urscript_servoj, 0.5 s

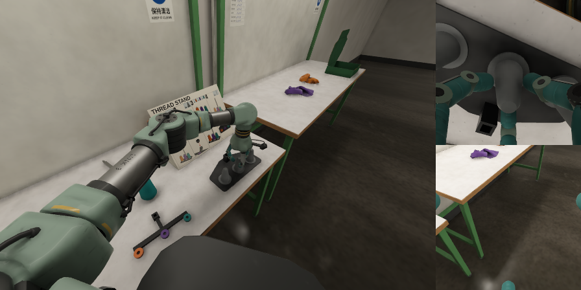R joints 52 108 -47 133 -145 40 -7, 461 -472 356, 94 -3 -34, -20 -86 -47, 142, tips 0 -82 147, 71 41 147, -71 41 147. L joints 85 8 -94 55 120 -100 100, 618 58 65, -1 0 -100, -93 -37 0, 35, tips 0 26 146, 22 -13 146, -22 -13 146. Torso joints 305. Base. Head 15 40. Camera 107 19 589, 73 20 -65, 26 -97 0
servoj([0.9160, 1.8932, -0.8133, 2.3233, -2.5280, 0.7055, -0.1186]) # right
rq_move(0) # right
set_thumb([0.000, -0.082, 0.147]) # right
set_index([0.071, 0.041, 0.147]) # right
set_middle([-0.071, 0.041, 0.147]) # right
servoj([1.4861, 0.1444, -1.6402, 0.9548, 2.0921, -1.7540, 1.7402]) # left
rq_move(192) # left
set_thumb([0.000, 0.026, 0.146]) # left
set_index([0.022, -0.013, 0.146]) # left
set_middle([-0.022, -0.013, 0.146]) # left
set_torso([0.305])
set_base([0.000, 0.000, 0.0000])
set_head([0.2593, 0.7038])

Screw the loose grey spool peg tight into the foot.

servoj([1.5179, 0.1428, -1.7164, 0.9560, 2.1367, -1.6995, 2.2885]) # left
set_base([0.000, 0.000, -0.0002])
